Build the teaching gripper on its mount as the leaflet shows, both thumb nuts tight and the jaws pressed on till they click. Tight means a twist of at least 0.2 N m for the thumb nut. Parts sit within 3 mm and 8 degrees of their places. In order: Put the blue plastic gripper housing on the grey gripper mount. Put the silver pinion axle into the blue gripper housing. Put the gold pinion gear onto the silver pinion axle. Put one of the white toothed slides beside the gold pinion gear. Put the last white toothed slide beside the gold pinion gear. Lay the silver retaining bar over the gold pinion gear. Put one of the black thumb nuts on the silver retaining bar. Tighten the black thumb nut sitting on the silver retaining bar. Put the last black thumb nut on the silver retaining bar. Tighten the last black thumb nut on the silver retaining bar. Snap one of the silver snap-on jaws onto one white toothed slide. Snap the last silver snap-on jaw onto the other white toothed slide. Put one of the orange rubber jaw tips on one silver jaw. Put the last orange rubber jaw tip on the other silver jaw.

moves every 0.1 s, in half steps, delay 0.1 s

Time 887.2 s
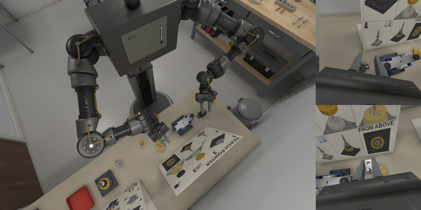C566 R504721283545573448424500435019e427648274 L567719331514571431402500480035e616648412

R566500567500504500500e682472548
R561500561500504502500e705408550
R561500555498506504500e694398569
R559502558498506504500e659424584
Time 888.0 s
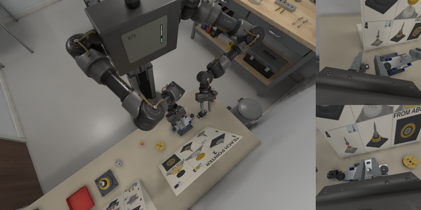C566 R529722309542573446421500439019e485635298 L567719331514571431402500480035e616648412

R504514506
hold
hold
hold
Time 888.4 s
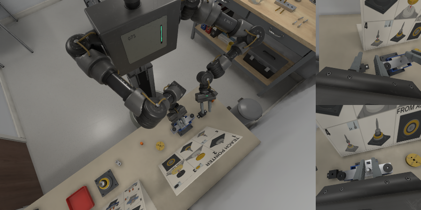C566 R531725310542573445421500439019e487637301 L567719331514571431402500480035e616648412

R500500500
R502504498
R502508498
R500508498
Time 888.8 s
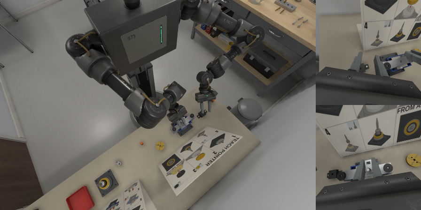C566 R531725310542573445421500439019e487637301 L567719331514571431402500480035e616648412

R498508500
R498508500
R500508502
R500508500
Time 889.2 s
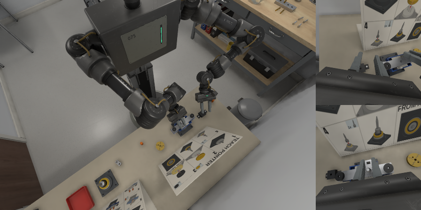C566 R531727309542573445421500439019e487638301 L567719331514571431402500480035e616648412

R500508500
R498508500
R498508500
R500506500
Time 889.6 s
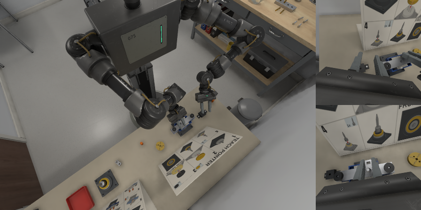C566 R531729310542573446421500439019e487640301 L567719331514571431402500480035e616648412

R500504500
hold
hold
R500502500
R500506500
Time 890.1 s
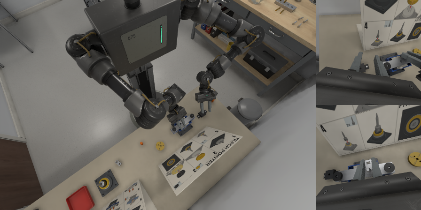C566 R531729309542573445421500439019e486640301 L567719331514571431402500480035e616648412

R500510500
R500512500
R500516500
R500520500
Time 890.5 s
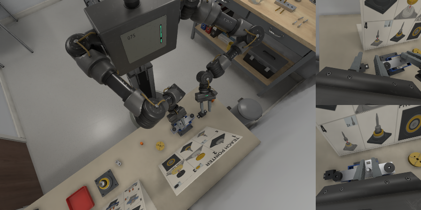C566 R531730309542572445421500439019e486641301 L566719332515570431402500480035e616648412

R500520500
hold
hold
R500512500
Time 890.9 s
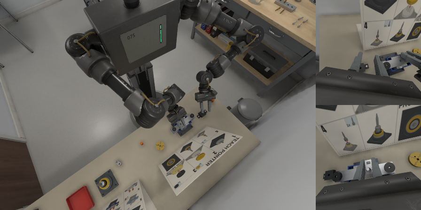C566 R531730309543571444421500439019e486641302 L566719332515570431402500480035e616648412

R498504500
R498498500
R498496502
hold
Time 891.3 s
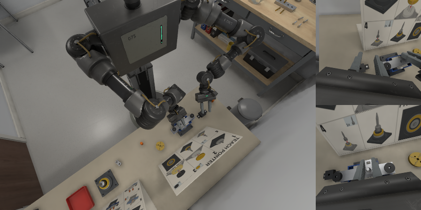C566 R531730309542573445421500439019e486641301 L567719331514571431402500480035e616648412

R498494502
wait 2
R498498502500500500500
R498500502500500500514
hold
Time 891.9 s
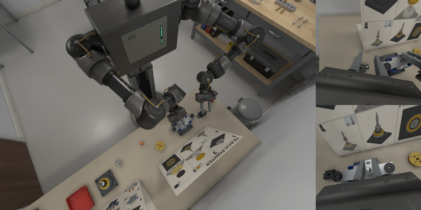C566 R531730309541573445420500439019e486641301 L567719331514571431402500480035e616648412

hold
hold
hold
hold
R500482498 L510500505
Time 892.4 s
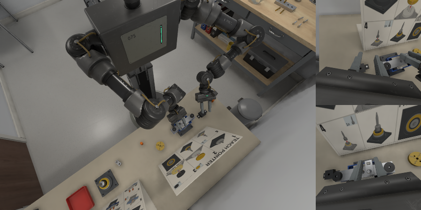C566 R531730310541573445420500439033e486641301 L567719331514571431402500480035e616648412

R498466494500502500524e508472497 L523500512
R488456481500506500500e514446495 L540498521
R477458464502512500500e503444488 L548498526
R461474437502520502500e490446473 L552500528
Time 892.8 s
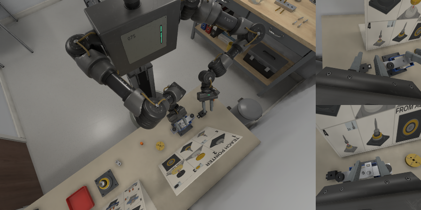C566 R530724308541573445420500441051e488635301 L571719333514571431402500480035e617647416

R445494416504528504500e475458464 L548502524
R432508401504532504500e458474453 L537500517
R422514400504534502500e443490444 L527498512
R416518406504536502500e437500443 L513498507
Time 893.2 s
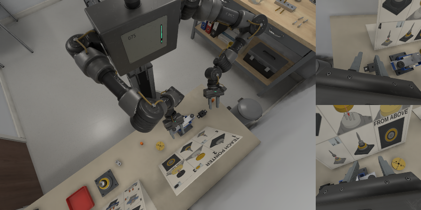C566 R520722293530575440411500455057e483627294 L581719338514571431402500480035e619642425

R411518411506536502500e432500447 L506500504
R405520419506536502500 L500500500
R400520426504538502500e424512452
R394520434504538502500e422516458
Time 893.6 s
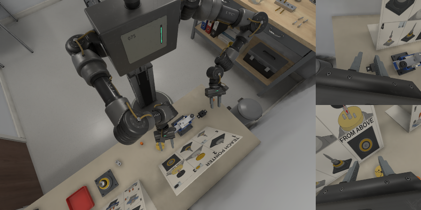C566 R502725275514577438402500479057e469627283 L582719339514571431402500480035e620642427

R389520441506538500500
R386520451506538500500
R382520457506538500500
R379520468504538500500
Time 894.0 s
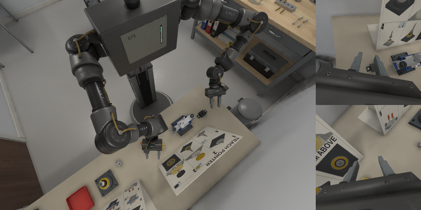C566 R480730263497580439400501505057e453629275 L582719339514571431402500480035e620641427

R378520476504538500500e420506476
R376520486506536500500e420504482
R375518492506536500500e415504485
R380518500504532498500e415504489
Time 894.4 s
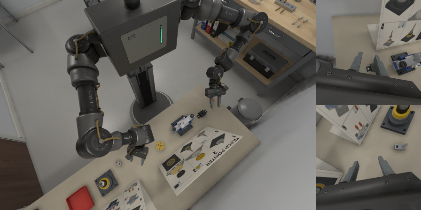C566 R456734257482582445405500531057e436631270 L582719339514571431402500480035e620642427

R386518503504530498500
R406520505504526500500
R428522508504520500500e430524504
R456524505502512500500e446530506
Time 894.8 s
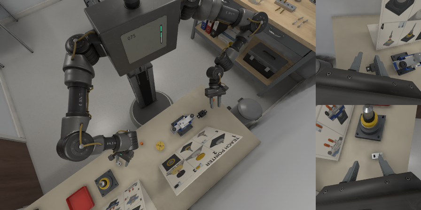C566 R433737257472583452414500550057e420632269 L582719339514571431402500480035e620641427

R476524502e472524506
R492516501
hold
hold
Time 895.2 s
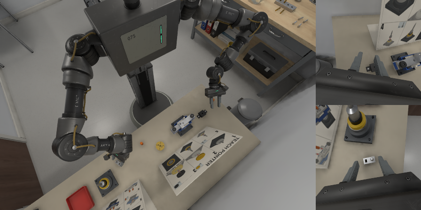C566 R427742258470584455416500555057e413637270 L582719339515571431402500480035e620641427

hold
hold
R496510494500502500500
R493520489e482518505
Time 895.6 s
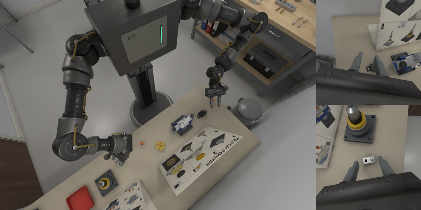C566 R427742258470584454416500555057e413637270 L582719339514571431402500480035e620642427

R491526489e473530510
R493528491e473534512
R496526494e481528510
R498520498e487522509
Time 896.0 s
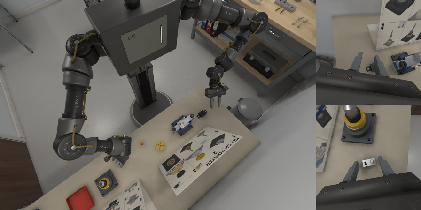C566 R426747256469584455417500556057e409642271 L582719339514571431402500480035e620642427

hold
hold
hold
R500500500500500498460
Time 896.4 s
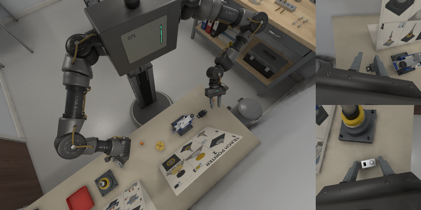C566 R425749256469584455417500556057e408644272 L582719339514571431402500480035e620641427

R500500500500500498460
R500500500500500500460
R500500500500500500461
hold
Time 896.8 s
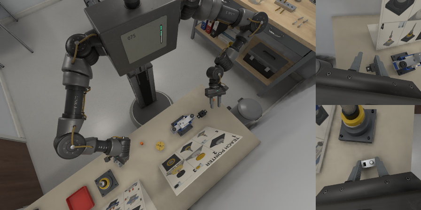C566 R426749256470584455417501556038e407644272 L582719339514571431402500480035e620641427

hold
R504488504500496500500
R513478507500492500500
R527474514500482500500
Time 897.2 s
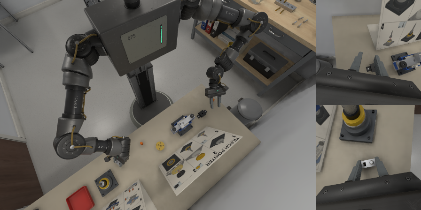C566 R426748256471584454416501554038e407644272 L582719339514571431402500480035e620641427

R540476521500474500500
R550480524498466502500
R556482528498462500500
R559484531500458500500
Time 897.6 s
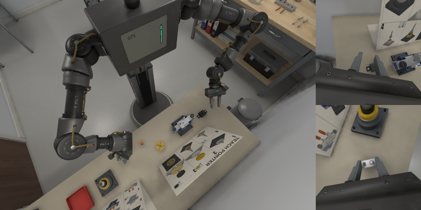C566 R433744260478584450409500541038e409642271 L582719339515571431402500480035e620641427

R557484532500458500500e524490494
R559484531500458500500e520494496
R561482531500458500500e504504502
R561482533500460500500e498508502
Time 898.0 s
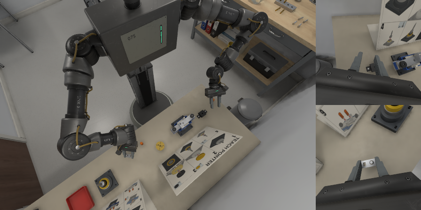C566 R446740267495584445400500509038e414641271 L582719339514571431402500480035e620642427

R559484533500460500500e506500500
R559484531500458500500e508488495
R559482531500458500500
R561482535500458498500
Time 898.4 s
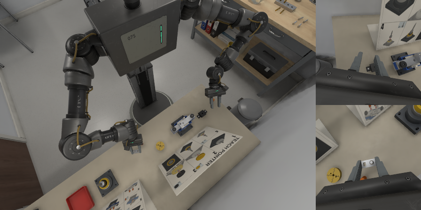C566 R458737273511584446402500480038e415641271 L582719339514571431402500480035e620642427

R559482535502458498500e482498503
R559482535500458500500e480502500
R559482535500460500500e490496497
R561480535500458498500e502486498
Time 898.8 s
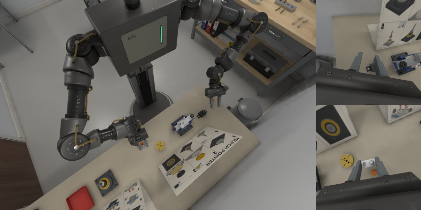C566 R469734279524584451410500456038e414640270 L582719339514571431402500480035e620642427

R561482537502458498500e494494498
R559482537502458500500e488506501
R557482538500458500500e494508502
R557482538500458498500e508498499
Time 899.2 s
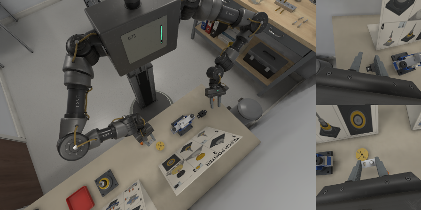C566 R482730287538584461429500430038e414639270 L582719339514571431402500480035e620642427

R557482538500458498500
R557482538500458500500
R557482538500458500500
R557482538500458500500
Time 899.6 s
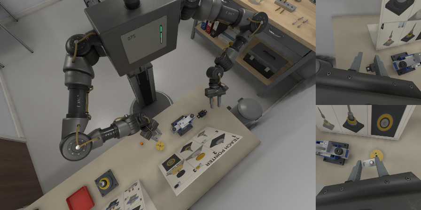C566 R492727294547584472449500414038e417638270 L582719339515571431402500480035e620642427

R555482538502458500500
R555482538502460500500
R553484538500460500500e544480498
R555484538500458500500
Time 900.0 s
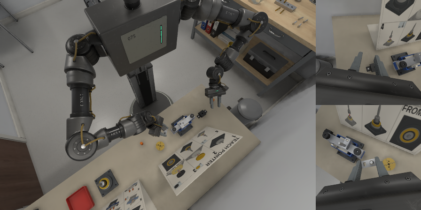C566 R505723302553584489479500402038e424636269 L582719339515571431402500480035e620642427

R555482538500458500500
R553482540500458500500
R553482538500458500500
R551482538500460500500
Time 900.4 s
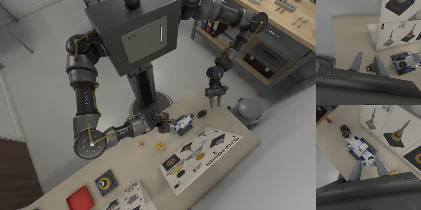C566 R516720310554584504508500400038e434632270 L582719339514571431402500480035e620642427

R551484538500460500500
R551488538500458500500e557478511
R551494536500460500500
R547508534500464500500
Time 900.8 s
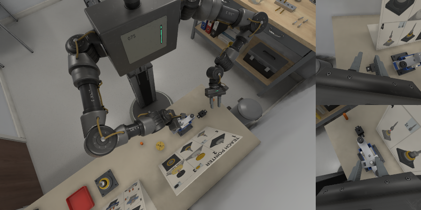C566 R526717317551584519536500407038e445628272 L582719339515571431402500480035e620642427

R541520531500468500500
R532526524502472500500
R524526518500478500500
R515526513500486500500
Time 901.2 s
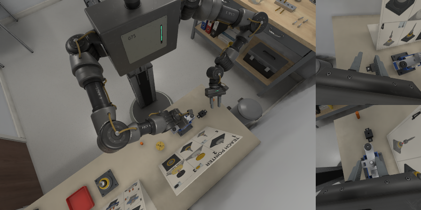C566 R534721323545584530556500417038e455629276 L582719339514571431402500480035e620642427

R509522507500492500500
R504514504
hold
R498500500
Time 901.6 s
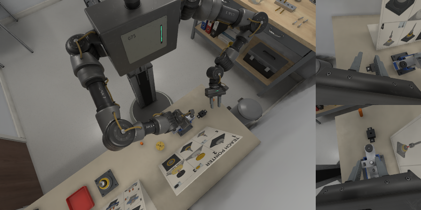C566 R536725324543584533560500420038e459632278 L582719339514571431402500480035e620642427

hold
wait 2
R500500500
R500504500
R498506502500502500500
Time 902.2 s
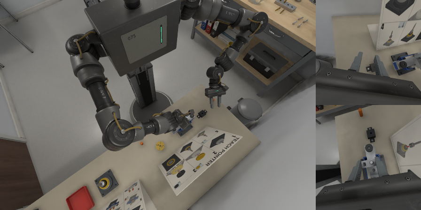C566 R536725324544584532560500420038e459632278 L582719339514571431402500480035e620642427

R498508502
R500508500
R500508500
R500506500
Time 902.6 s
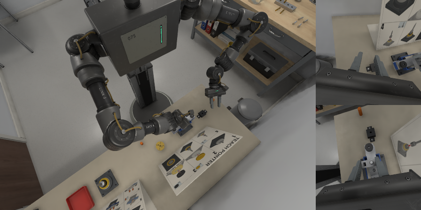C566 R536727325544584532559500419038e459634278 L582719339514571431402500480035e620642427

R500508500
R500508500
R500508500
R500508500
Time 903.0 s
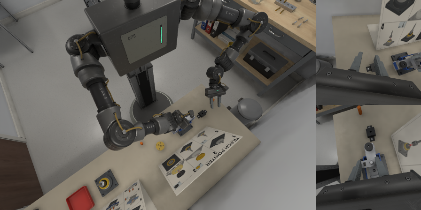C566 R536728325544584532559500419038e459635279 L582719339514571431402500480035e620642427

R498508500
R498506500
hold
hold
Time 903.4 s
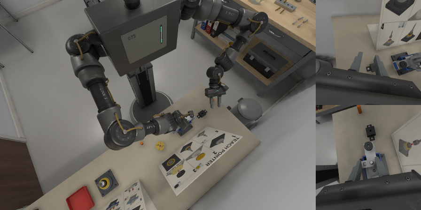C566 R536730325544584532559500419038e459636279 L582719339514571431402500480035e620642427

R500502500
R500504500
R500508500
R500512500
R500514500
R500518500
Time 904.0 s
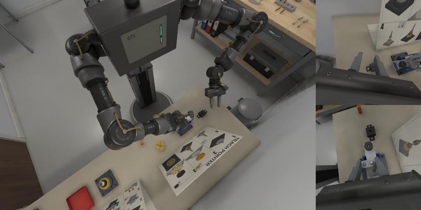C566 R536730325544584533559500419038e459636279 L582719339515571431402500480035e620642427

R500520500
hold
hold
R498512500
R498504500
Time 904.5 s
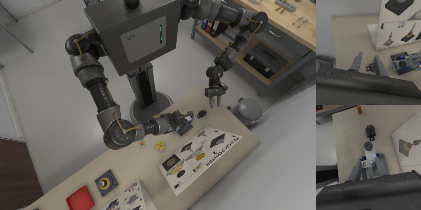C566 R536730325545583532559500419038e459637279 L582719339515571431402500480035e620642427

R498498500
R498496500
R498494500
hold
hold
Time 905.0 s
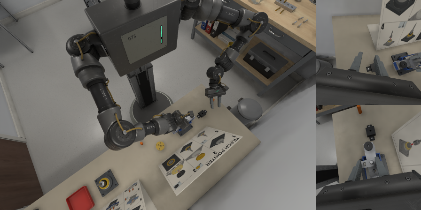C566 R536730325544584532559500419038e458637279 L583719339514571431402500480035e620642427

R500498500
R500500500500500500514
hold
hold
hold
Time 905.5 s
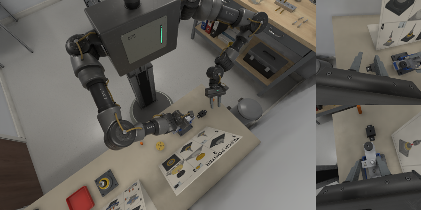C566 R536730325544584532559500419052e459637279 L582719339514571431402500480035e620641427

hold
hold
R498486500 L503510512500498502500
R494470498 L506520528502496502500
R483462489500504498500 L512534547504492500500
